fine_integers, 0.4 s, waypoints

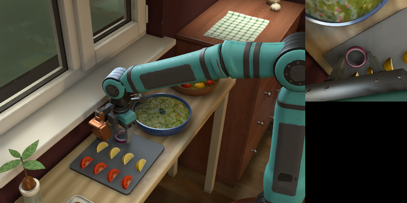R 596 193 30, 0 0 -100, -100 5 0, 57. Camera -127 819 885, 54 -59 -60, -73 -68 0
59603,19317,2961,21623,-22743,11,5656

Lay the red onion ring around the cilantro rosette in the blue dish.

59315,16673,8138,21628,-22756,7,5522
